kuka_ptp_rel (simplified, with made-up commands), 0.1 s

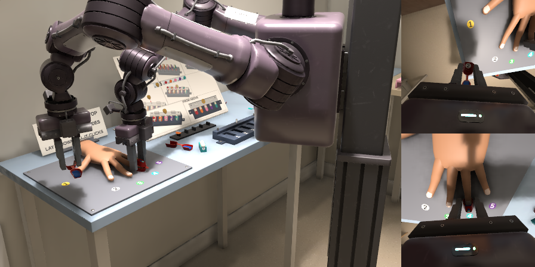R joints 109 -2 -116 85 -65 22 6, 463 59 27, 0 0 -100, -15 -99 0, 30. L joints 124 38 -129 91 -73 26 -82, 533 252 104, 0 0 -100, -65 -76 0, 24. Torso joints 622. Base. Camera -54 988 493, 31 -88 -34, -95 -33 -3

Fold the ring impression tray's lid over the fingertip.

R: PTP_REL {A1 0.72, A2 0.31, A3 0.61, A4 0.59, A5 -0.54, A6 0.42, A7 0.21}
L: GRIP(20.8)
